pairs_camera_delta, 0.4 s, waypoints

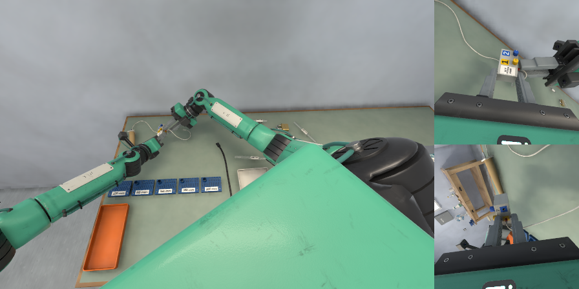R -214 -68 851, -78 55 29, 58 46 67, 17. L -245 -34 840, 25 -47 84, 82 -36 -45, 34. Base. Head -35 54. Camera 766, 0 -58 -81

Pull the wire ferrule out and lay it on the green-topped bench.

R: position x=-1 y=+2 z=-1 rotation rx=+0.4 ry=+0.0 rz=+0.0 grip=-17 | L: position x=+0 y=+0 z=+0 rotation rx=+0.1 ry=+0.0 rz=+0.0 grip=-10 | base forward=+0 left=+0 turn_left=+0.0
